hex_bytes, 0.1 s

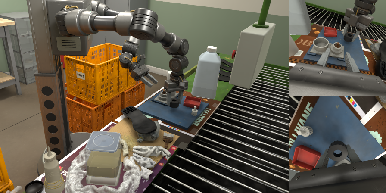R 181 577 1076, 0 100 0, -93 0 -37, 53. L 73 540 1216, 76 42 -49, -54 0 -84, 48. Base. Camera 1438, 2 46 89, 100 -5 0

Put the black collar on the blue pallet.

7FF7FB8017F77F77FE9BB800800800800800800909800800800
